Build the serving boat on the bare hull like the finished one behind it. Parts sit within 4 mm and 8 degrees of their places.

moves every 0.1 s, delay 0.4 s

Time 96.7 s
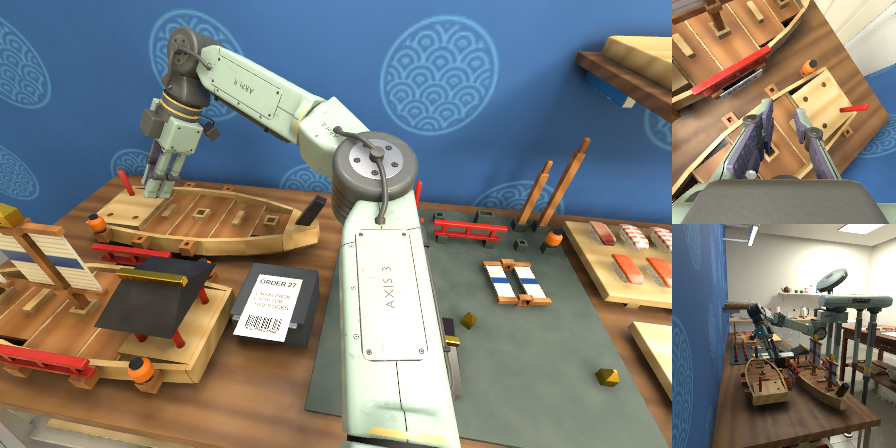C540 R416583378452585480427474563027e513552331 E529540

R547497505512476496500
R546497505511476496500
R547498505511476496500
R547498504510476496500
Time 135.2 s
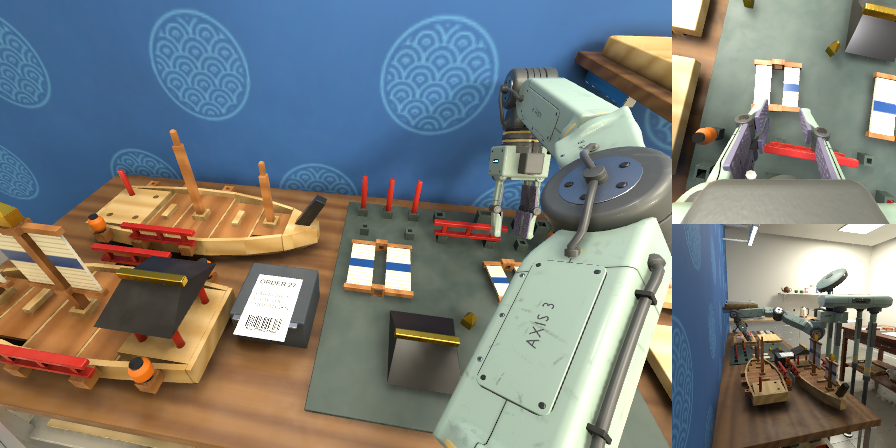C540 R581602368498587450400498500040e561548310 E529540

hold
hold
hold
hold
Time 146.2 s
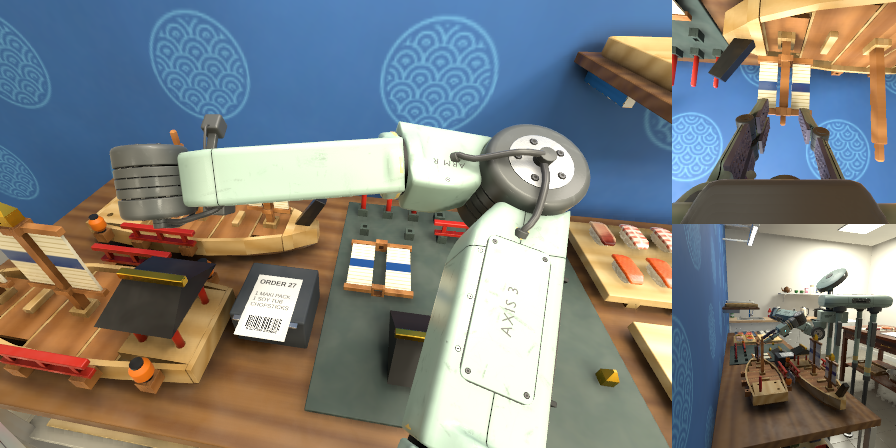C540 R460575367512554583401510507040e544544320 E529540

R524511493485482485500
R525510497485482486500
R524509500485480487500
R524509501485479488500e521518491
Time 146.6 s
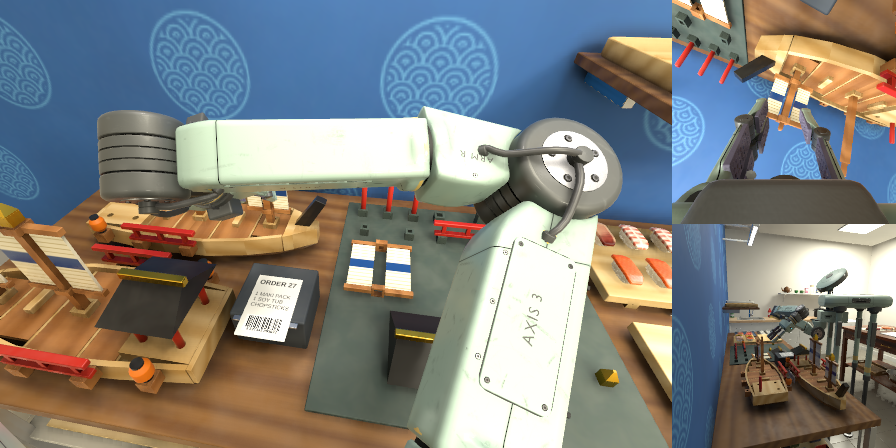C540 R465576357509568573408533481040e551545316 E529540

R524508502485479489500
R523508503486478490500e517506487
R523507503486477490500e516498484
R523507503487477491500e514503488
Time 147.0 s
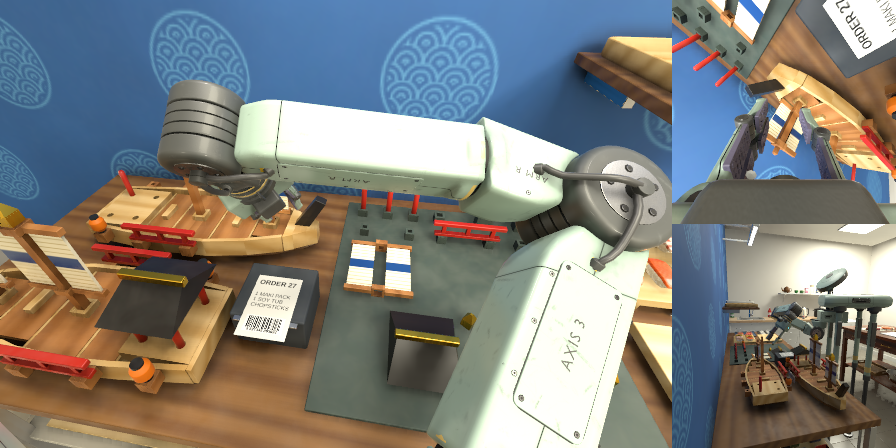C540 R476580356505581558426543448040e562551311 E529540

R522507503487477493500
R522507503487476494500e509504492
R523506502487475494500e508498490
R523505502487475495500e506500493
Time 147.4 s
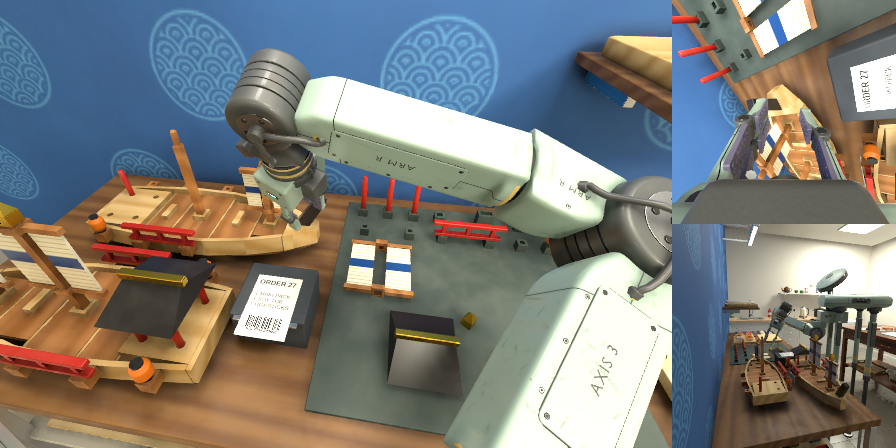C540 R486583357502591541455538419040e569553306 E529540

R522505503487475496500e504495493
R522505504488475498500e503499496
R522504505488474499500e502500498
R522506507488474500500e499499501
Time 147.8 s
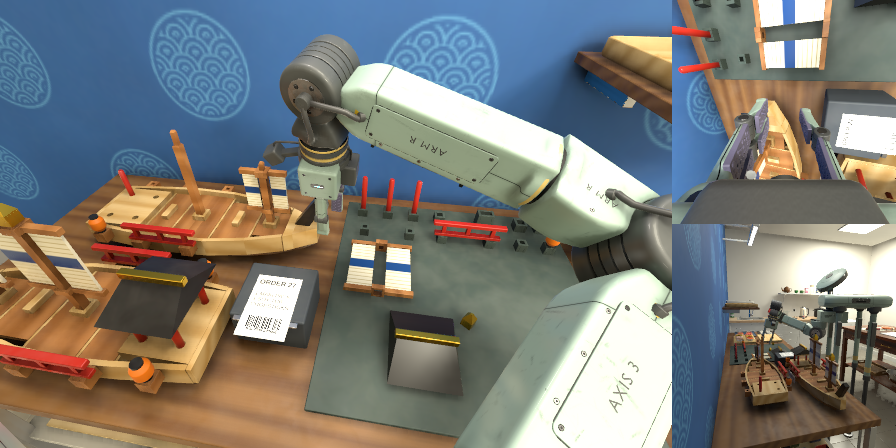C540 R496586358499597523491523403040e572555303 E529540

R521506509488474501500e495494503
R519507510488474502500e492496507
R517507513489475503500e489496510
R516509516489475504500e486499515
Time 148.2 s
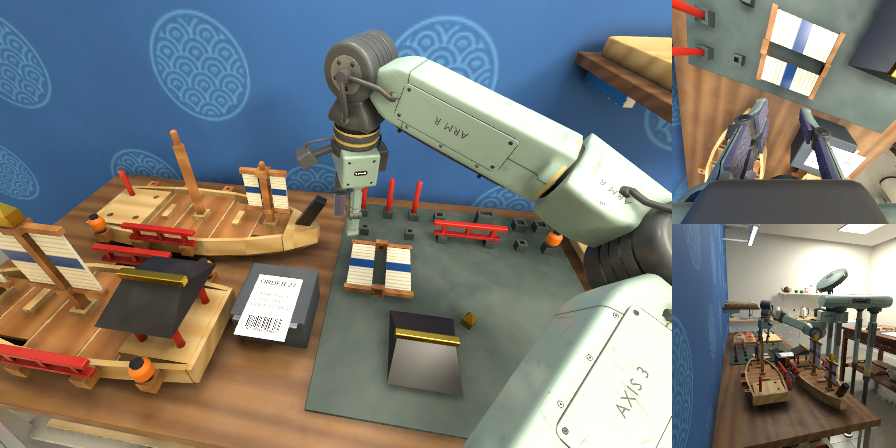C540 R505589361496600503529504404040e573554302 E529540

R514510518489475505500e483500517
R512512519489476507500e479501520
R512512520489476508500e475501522
R511515520489476509500e473506524
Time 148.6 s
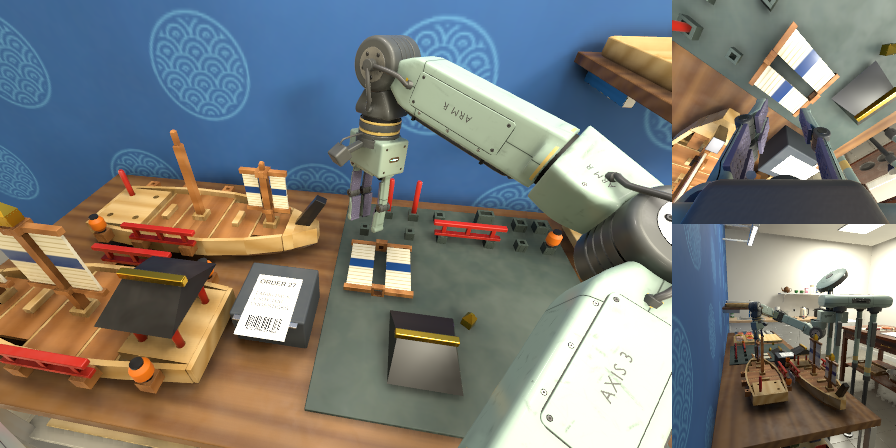C540 R514592366495598483563490423040e568553306 E529540

R510519520490476510500e468502524
R508521516492479510500e469498519
R505519509494483509500e477499513
R502517503497488507500e490503507
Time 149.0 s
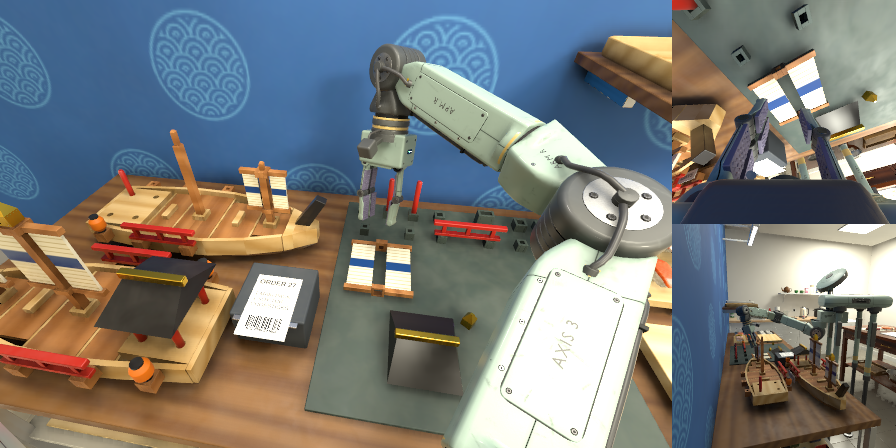C540 R519597374493593464587488452040e557554316 E529540

R501513499500492504500e501503501
R500509498501495502500e503502500
R500504498
hold
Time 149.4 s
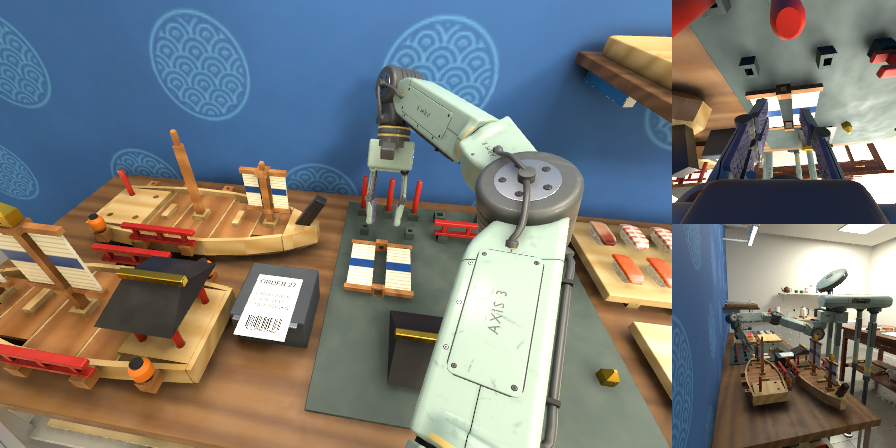C540 R522605380492587451598497480040e547555322 E529540

hold
hold
hold
R499503498
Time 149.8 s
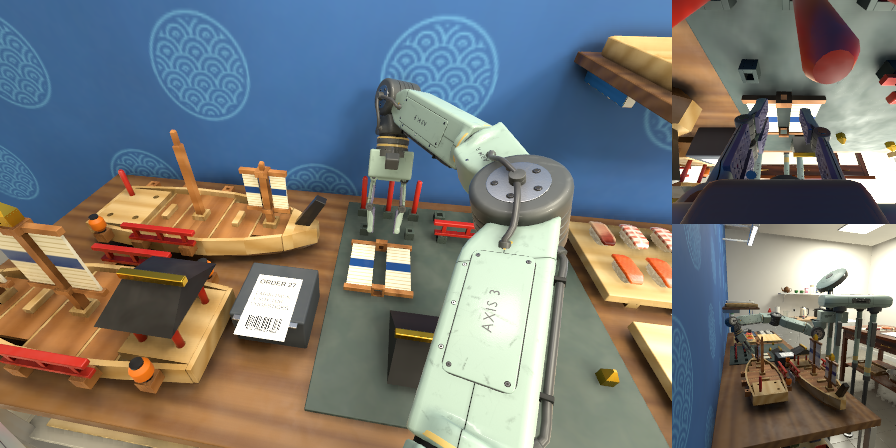C540 R522608379493587451599500486040e549555322 E529540

R499507496
R499510495
R499511494
R499509495
R500505497
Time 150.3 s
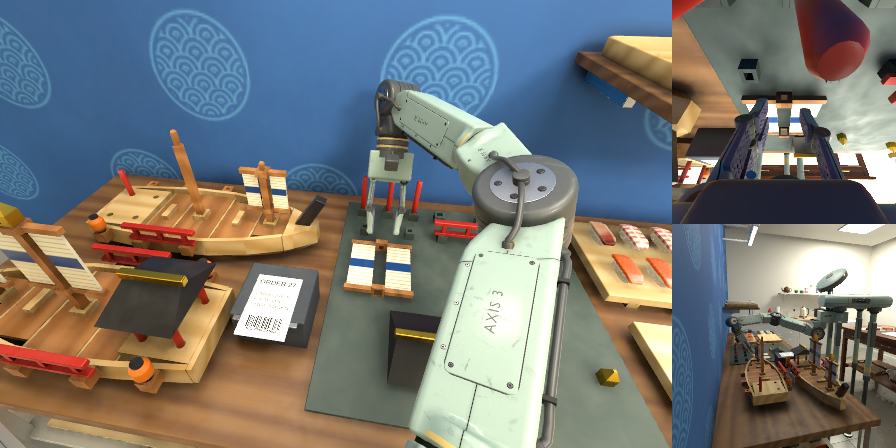C540 R522610378493587451599500486040e550555321 E529540

R500502499
R500501499
R500500500499500500472
R500500500
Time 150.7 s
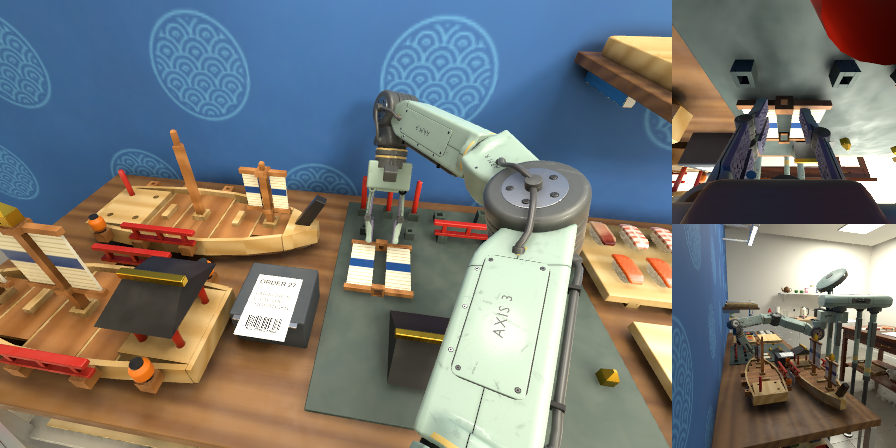C540 R521613376493587451599500486040e552556320 E529540

R500500500500500500500
R500500500
hold
hold
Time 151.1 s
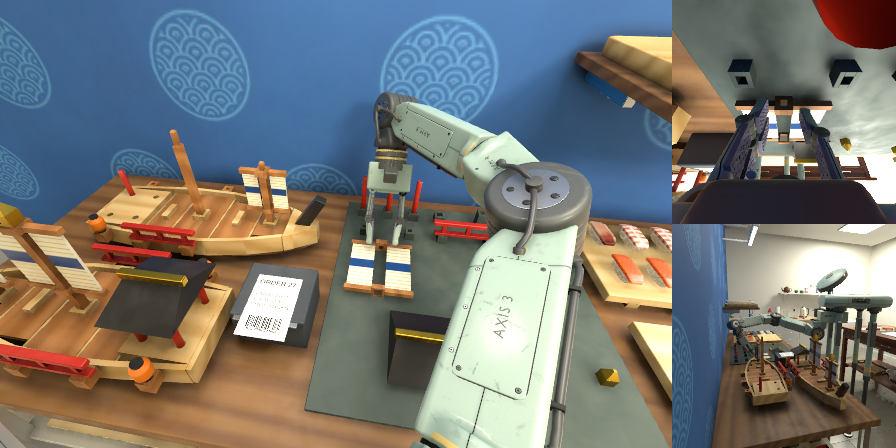C540 R521614376493586450599500486034e552557320 E529540

hold
hold
R500492500
R500482500501500500500
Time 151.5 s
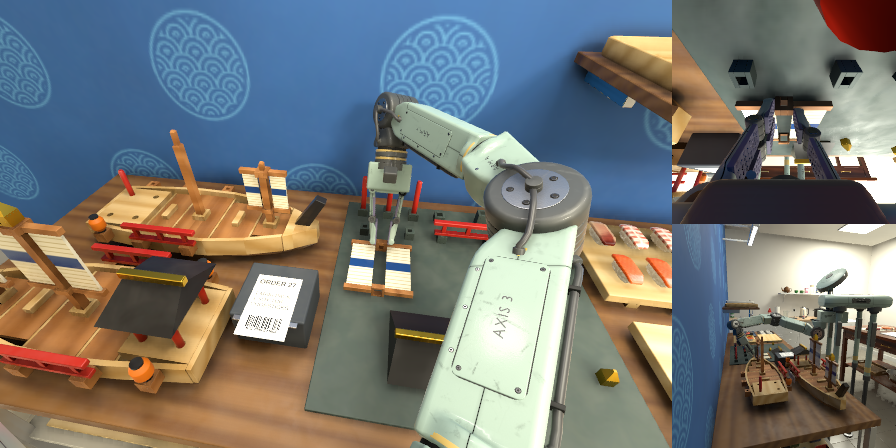C540 R521614376493587450599500486023e552556320 E529540

R497466499506500499500
R494452498511500498500
R489443497514500498500e503458477
R485440496516500498500e505464476
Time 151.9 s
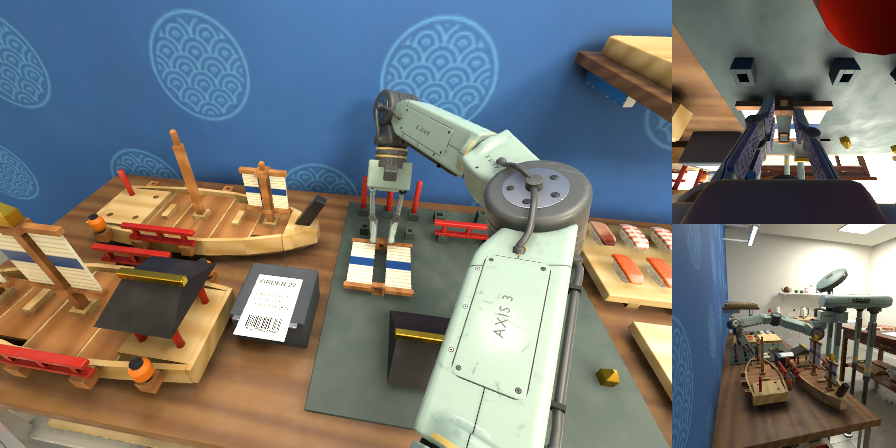C540 R521610376493587451599500486023e552555320 E529540

R481440495517500497500e507476479
R478444495518501497500e506485485
R471447496519501497500e503489490
R466452496519500497500e497490494
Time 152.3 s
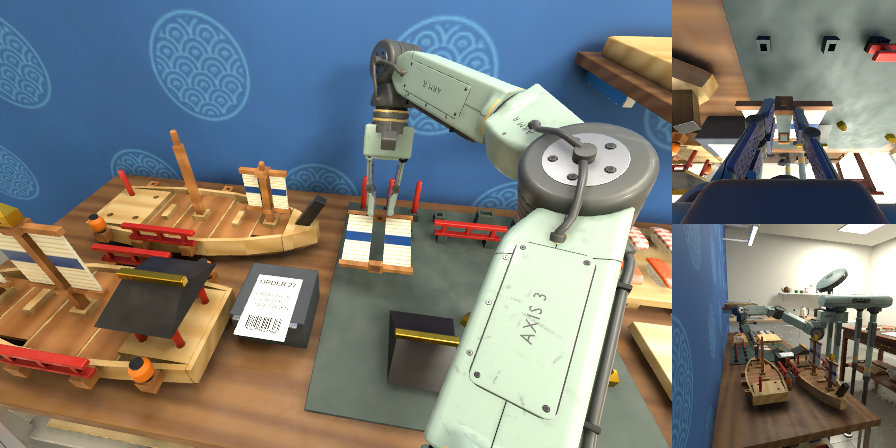C540 R517587375496595470599500486023e554539311 E529540

R459461496519500497500e493493500
R452469497519500497500e489494503
R446475498520500497500e483496509
R442478500521500497500e477500516
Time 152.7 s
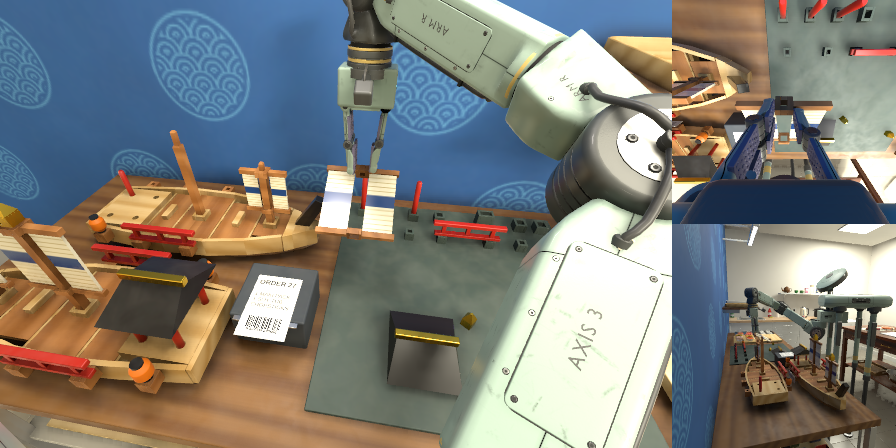C540 R505563373500600499599500485023e555533305 E529540

R442478501522500497500e472499517
R443476502522500497500e467495515
R446470502521499497500e462494515
R447465503521499497500e457491512
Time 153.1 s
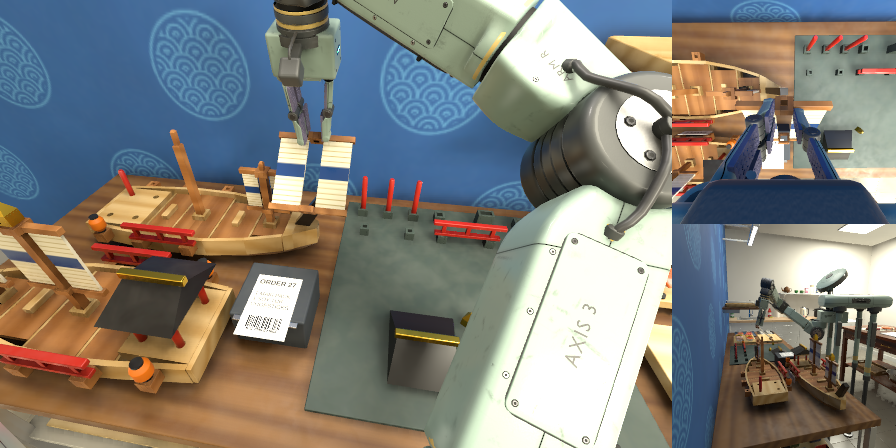C540 R482551372505596529599500485023e548531309 E529540

R449463506521500497500e454493511
R451462507520500497500e451497511
R449463509519500497500e447500509
R451470512518500497500e448502506
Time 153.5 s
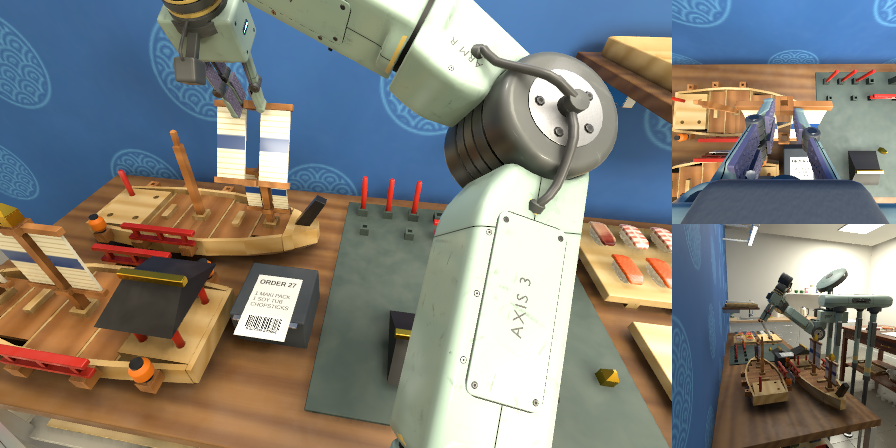C540 R458539372508581558599500485023e531529315 E529540

R455481514516500497500e455503503
R463494514512499498500e467504502
R473505512508499498500
R484514509505500499500
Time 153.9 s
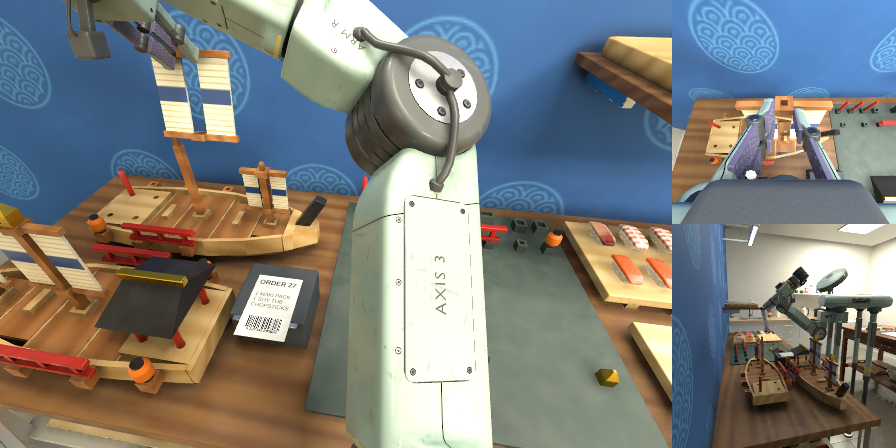C540 R436523376512562578599501485023e508528318 E529540

R492517505
R498515502
R500508501
R500503501
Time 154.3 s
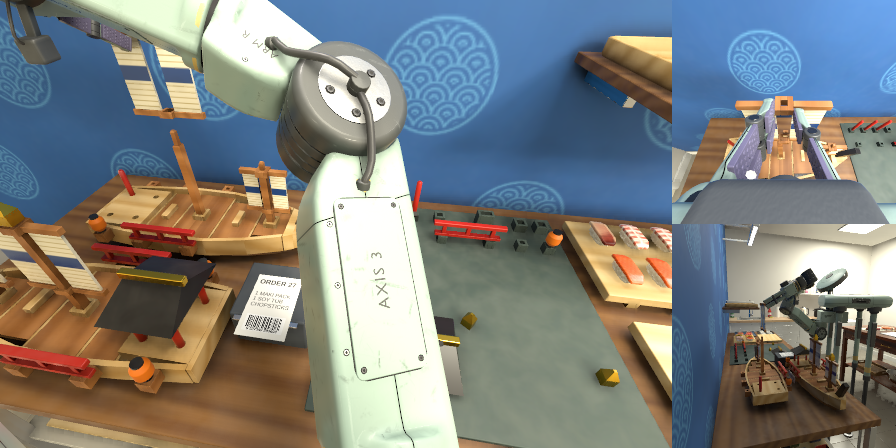C540 R423524380513551585599500485023e497530319 E529540

hold
hold
hold
R500502500
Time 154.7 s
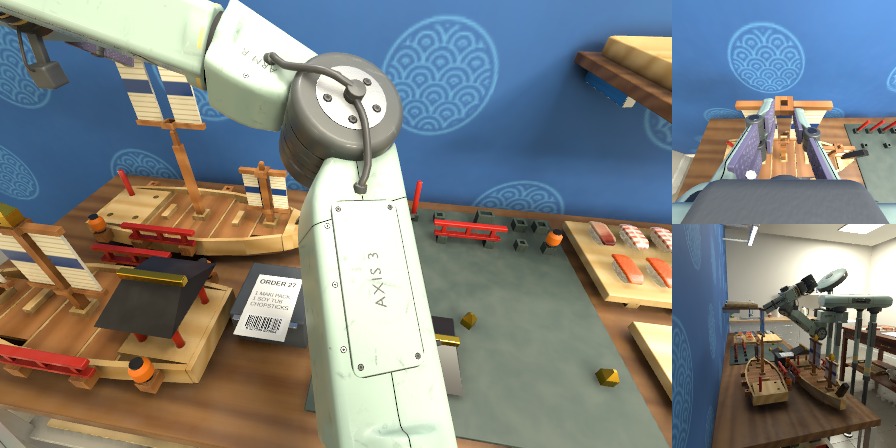C540 R423528380513550585599501485023e498531320 E529540

R500503500500499500500
R500504500
R500505500
R500509500
R500513500
R500516501
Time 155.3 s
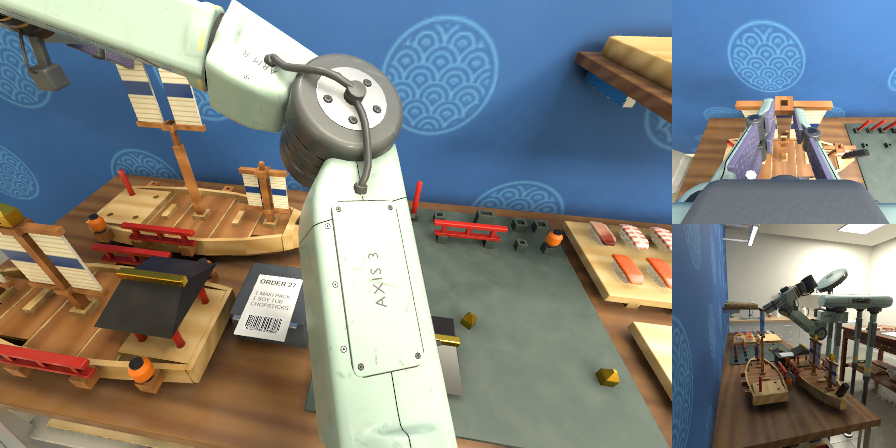C540 R423528381512550586599501486023e499532321 E529540

R500516501
R500512500e501508505
R500508499
hold
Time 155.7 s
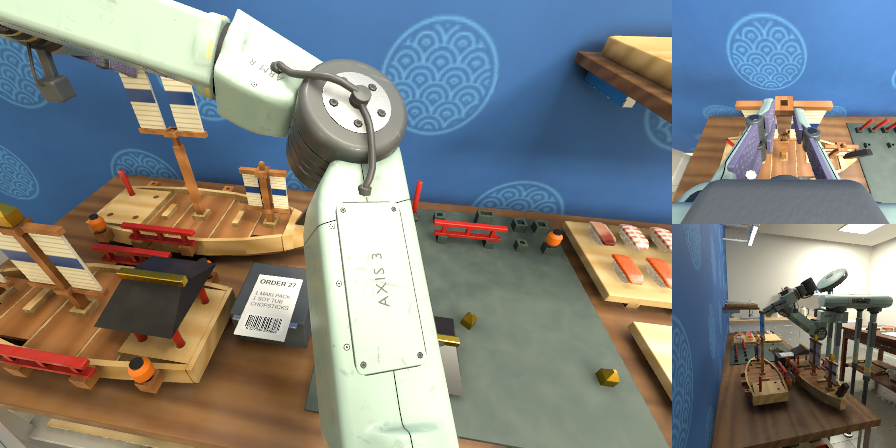C540 R422533380512550586599501486023e500534322 E529540

hold
hold
R500505500
R500510500
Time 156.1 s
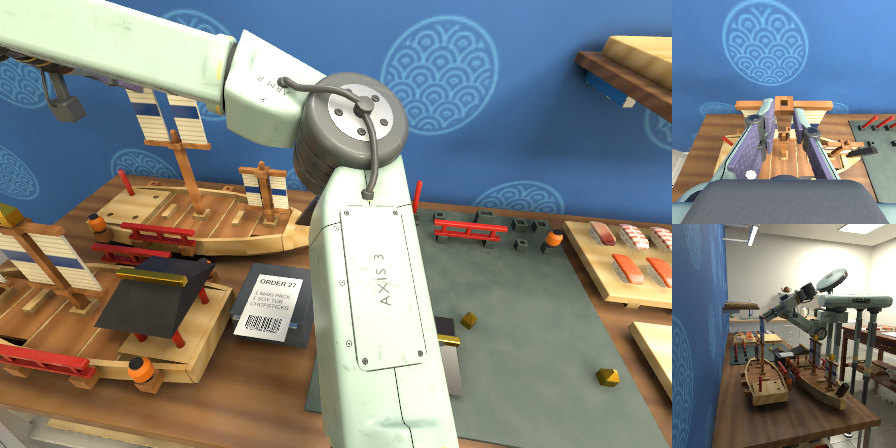C540 R423538381512550586599501486023e500536323 E529540

R500515500
R500518500
R500521500
R500522501
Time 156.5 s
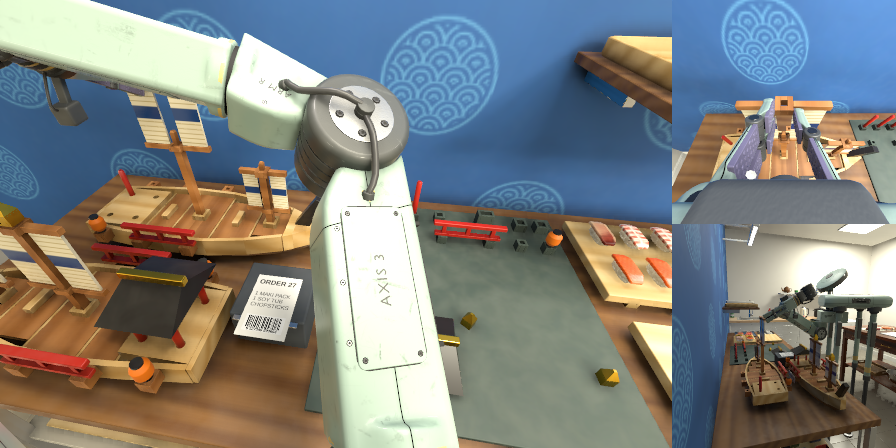C540 R422540381512550586599501486023e501537324 E529540

R500523501
R500523500e502512506
R500520500e501512506
R500517500
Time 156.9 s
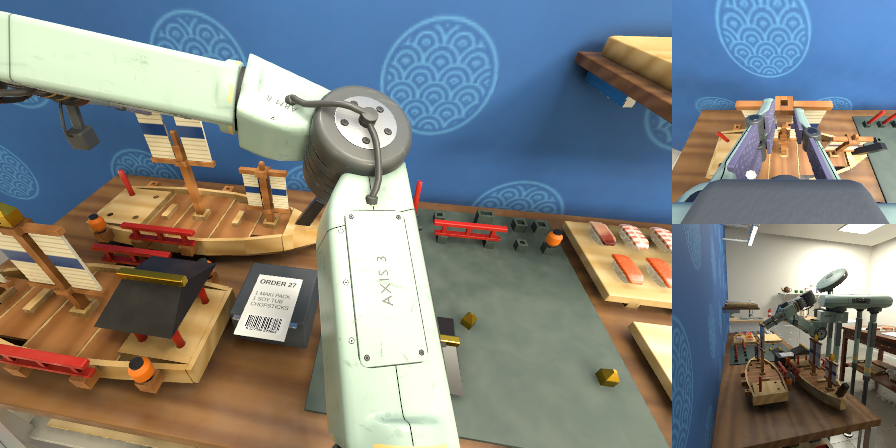C540 R422549381512550586599501486023e503540326 E529540

R500512500
R500508499
R500506499
R500505500
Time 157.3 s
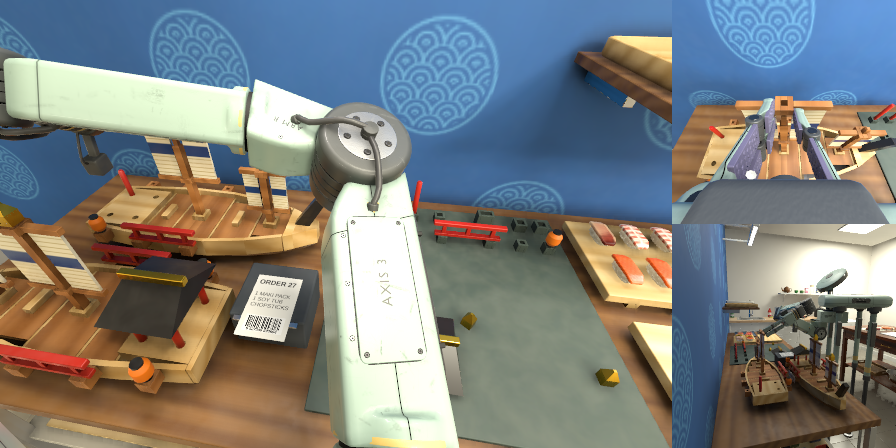C540 R422558381512550586599501486023e504545328 E529540

hold
hold
R500500500
hold
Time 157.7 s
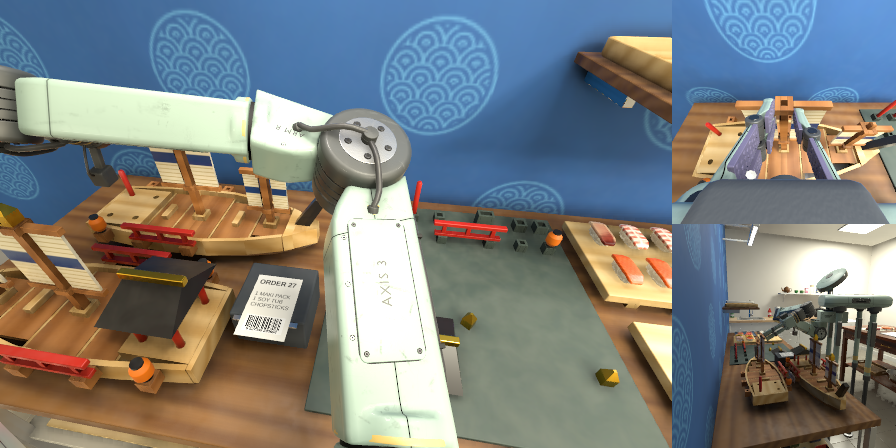C540 R422561381512550586599501486023e504546329 E529540

R500501500
R500504500
R500507500
R500511500
R500512500
R500509500
R500505500
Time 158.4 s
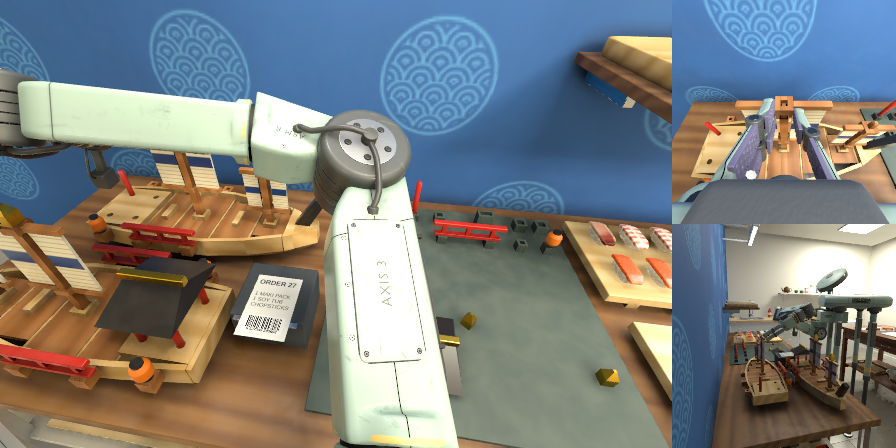C540 R422562381512550585599501486023e504547329 E529540

hold
hold
R500501501500500500512
hold
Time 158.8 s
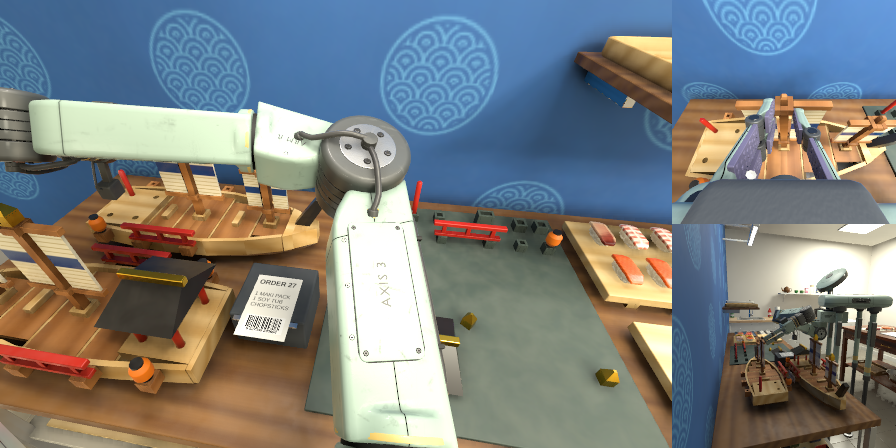C540 R422566381512550586599501486023e504548330 E529540

R500501500
hold
hold
hold
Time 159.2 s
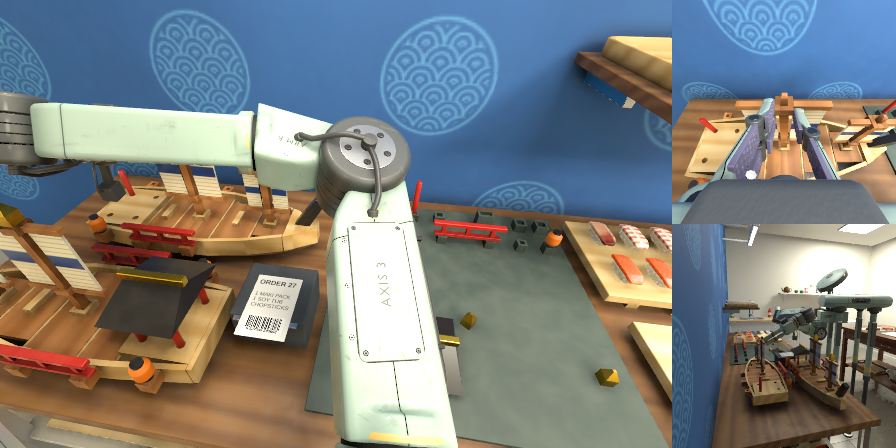C540 R422567381512550586599501486024e504549330 E529540

R500499498
R499496493
R498491486
R496486478e493494497
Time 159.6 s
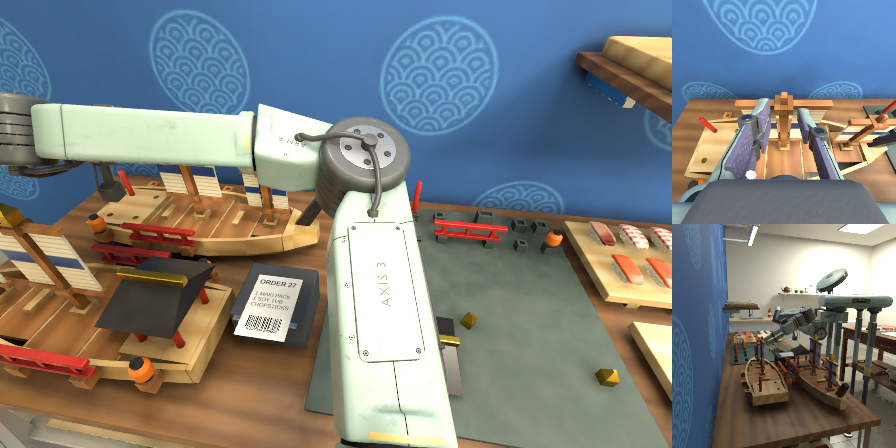C540 R422567381512550586599501486035e504548330 E529540

R496483479
R498483488
R500478501
R502470513
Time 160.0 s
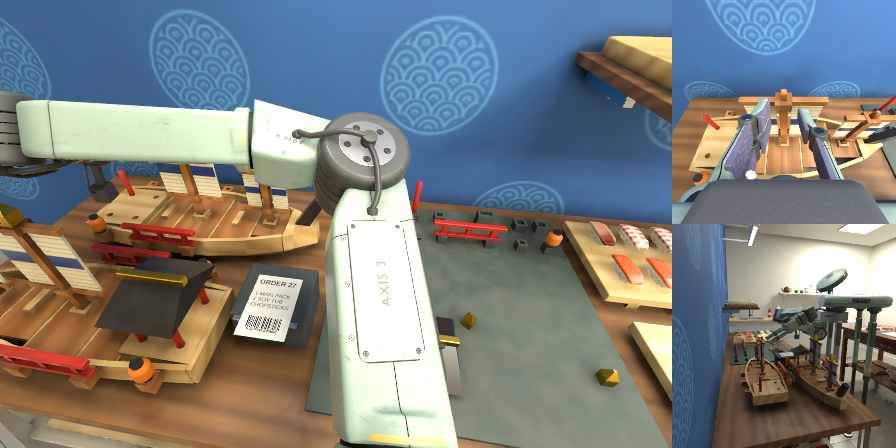C540 R422563375512550586599501486035e503546329 E529540

R502466516
R502466511e496488494
R501473504e496491496
R500480501
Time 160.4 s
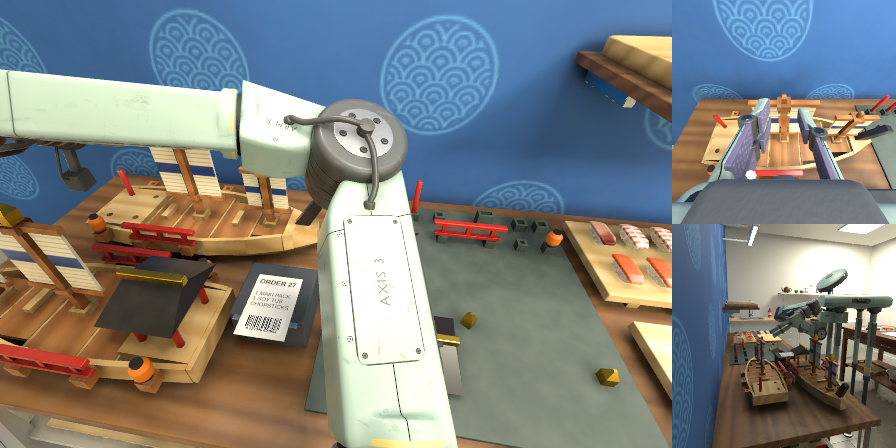C540 R421553374512550586599501486035e502542326 E529540

R500487501
hold
R500499500
hold
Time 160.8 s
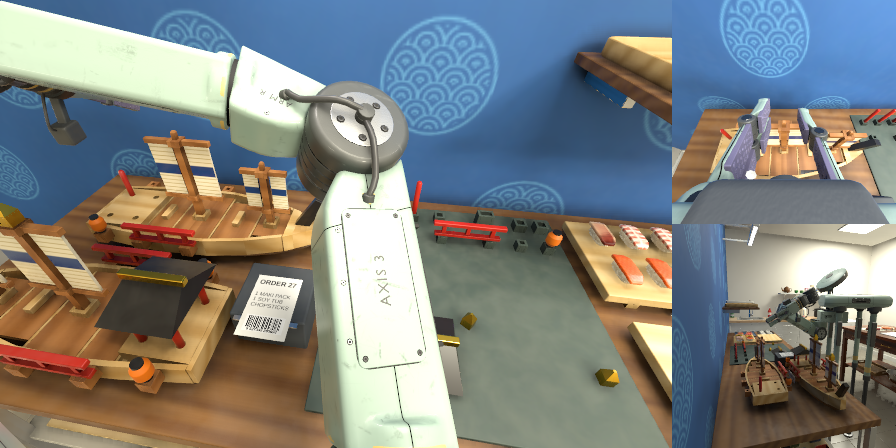C540 R422541377512550585599501486035e501537324 E529540

hold
B500502504
B499507516
B497515532
B495523547
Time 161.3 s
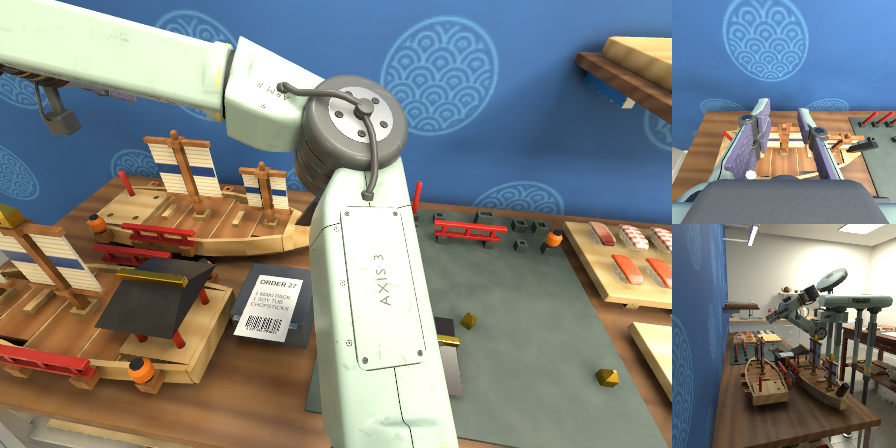C540 R422540377512550586599501486035e500537324 E529540

B494528558
B493530563
B493530564
B494528558
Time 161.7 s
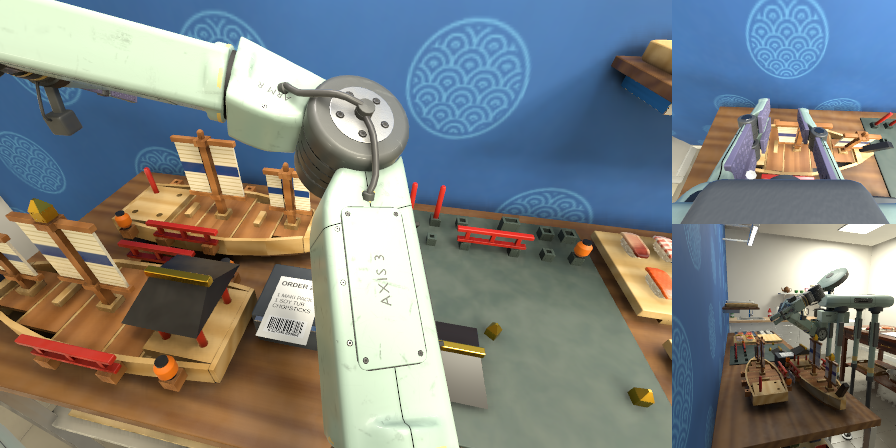C540 R422540377512550586599501486035e500537324 E529540

B495523549
B497516535
B499508518
hold
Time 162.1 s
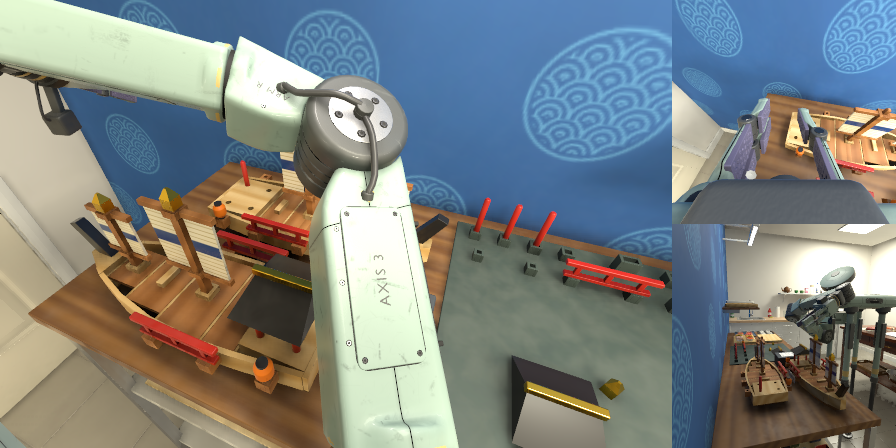C540 R422540377512550586599500486035e501537324 E529540

hold
hold
hold
hold
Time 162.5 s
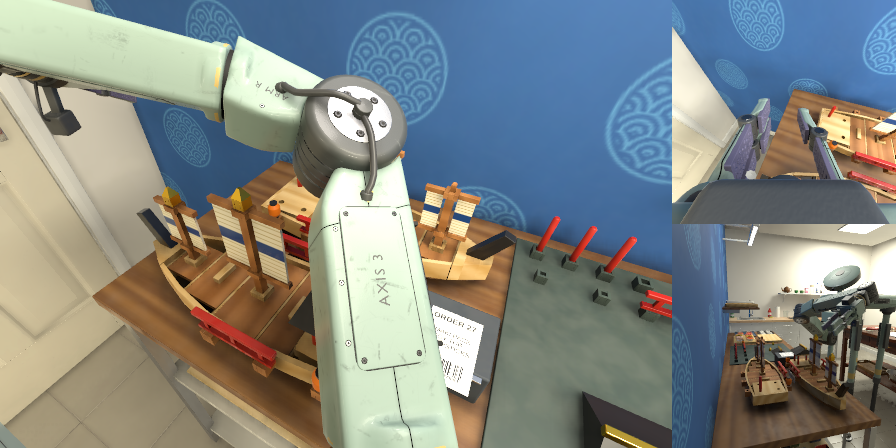C540 R422540377513550586599500485035e500537324 E529540

hold
hold
E489502
E464507
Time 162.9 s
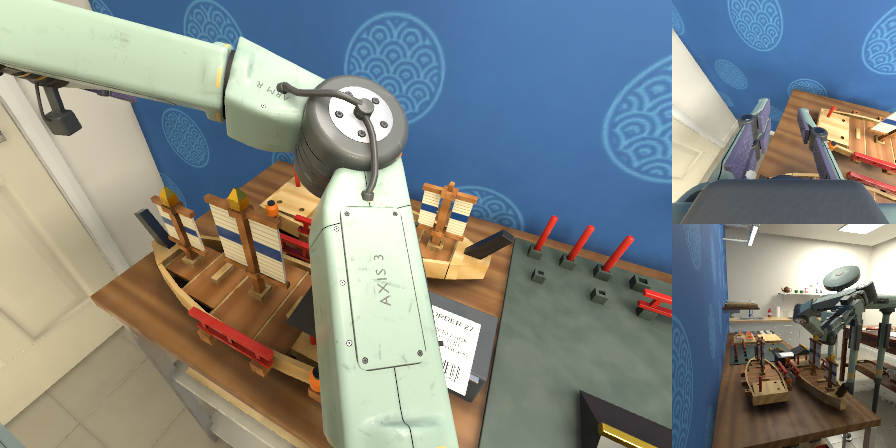C540 R422540377512550586599501486035e500537324 E529540

E432513
E409518
E404519
E422516
hold
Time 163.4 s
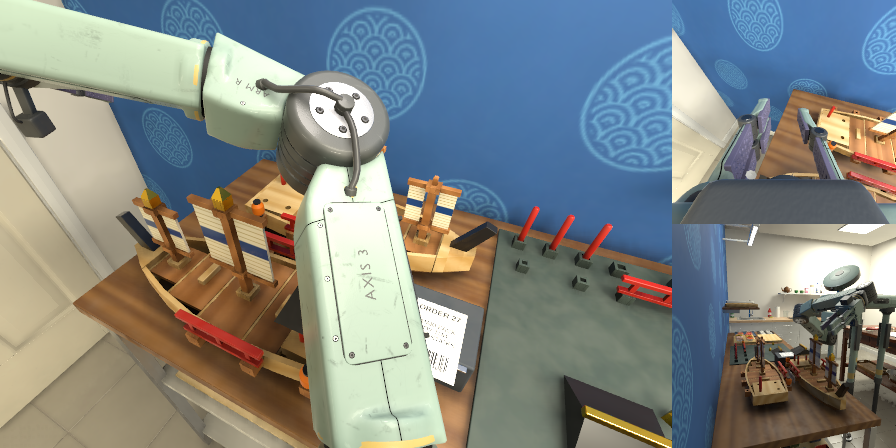C541 R404539367502550587600501498035e489536323 E522542

hold
hold
hold
hold
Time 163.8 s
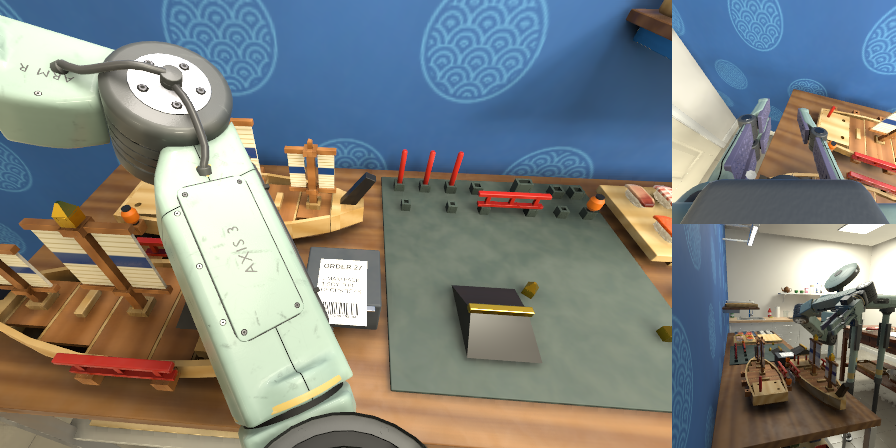C545 R363538326472550582595501532035e457535315 E501546

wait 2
R509500507499501502493
R519502515497503505500
R530505524495505507500
R538507529492507508500e534513524
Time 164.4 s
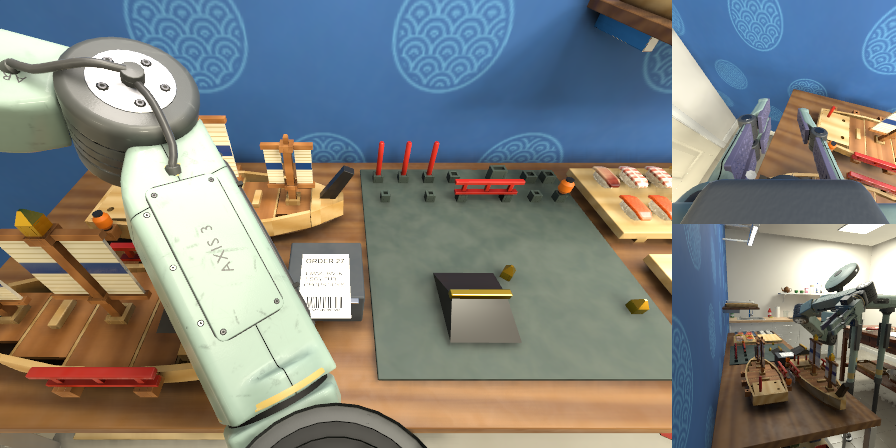C546 R361538323470550581594501535035e455535314 E500546

R546509531490508509500e540518526
R549509530489509510500e542519523
R553509530488511511500e550511518
R554508527487512511500e554504512
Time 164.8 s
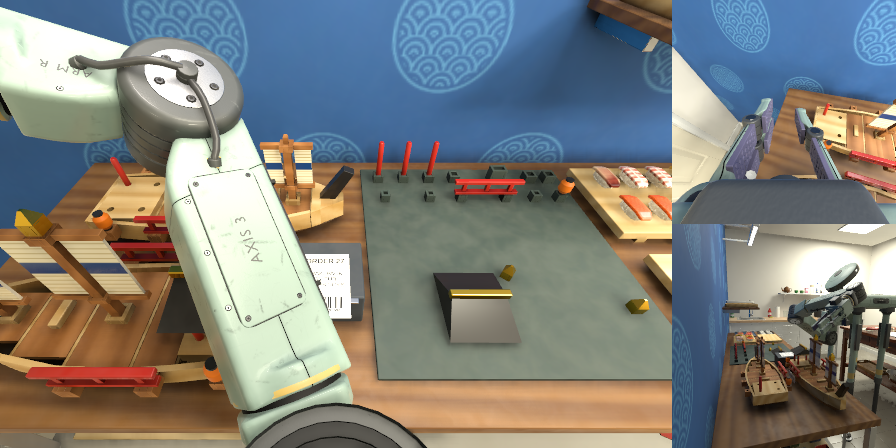C545 R373540333470553579595512528028e467538322 E500546

R555508524487512510500e556500506
R554509521487513510500e553504503
R555509521487514510500e554503499
R555509520487514510500e555501494
